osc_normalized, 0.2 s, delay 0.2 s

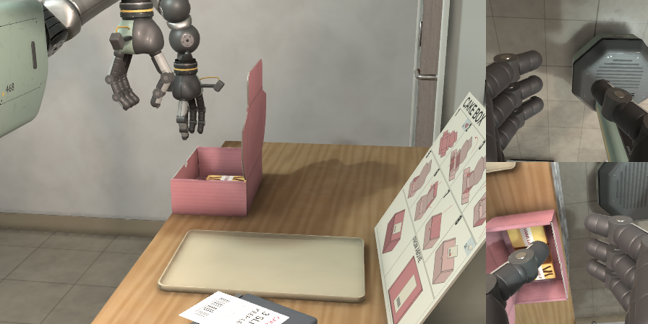R 449 -152 243, 1 -1 -100, -100 7 -1, 31, tips 0 -25 145, 23 24 147, 0 23 146, -23 24 147. L 422 304 62, 0 1 -100, -6 -100 -1, 42, tips 0 31 145, 23 -29 147, 0 -29 146, -23 -28 146. Base. Camera 827 -1345 508, -15 94 -30, 99 15 -2

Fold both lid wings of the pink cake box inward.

[0.140, -0.001, -0.001, -0.001, 0.001, 0.028, 0.51, 0.000, 0.000, 0.000, 0.000, 0.000, 0.000, 0.000, 0.000, 0.000, 0.000, 0.000, 0.000, 0.051, -0.049, 0.046, -0.002, -0.001, 0.111, 0.37, 0.000, -0.010, 0.000, 0.000, 0.014, -0.004, 0.000, 0.010, -0.001, 0.000, 0.008, 0.000, 0.000, 0.000, 0.000]
